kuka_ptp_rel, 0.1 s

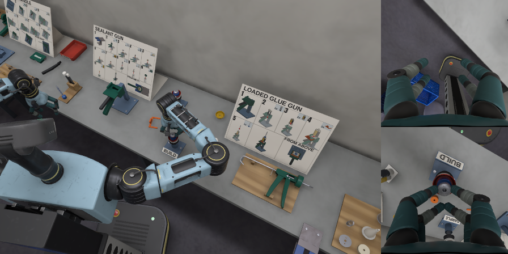R joints 77 66 -83 116 83 -88 -44, 427 -264 123, 0 0 -100, -5 100 0, 19, tips 19 -17 130, 19 17 131, -19 6 127, -19 -7 127. L joints 122 74 -121 114 -82 87 -32, 421 328 191, 0 0 -100, 34 -94 0, 59, tips 19 37 131, 19 -38 131, -19 -37 131, -19 37 131. Torso joints 655. Base. Camera -160 -485 1180, 50 12 -86, 15 -99 -5

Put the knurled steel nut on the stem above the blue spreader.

R: PTP_REL {A1 0.18, A2 0.80, A3 -0.19, A4 0.33, A5 0.23, A6 0.12, A7 12.08}
R: GRIP(3.8)
L: GRIP(58.4)
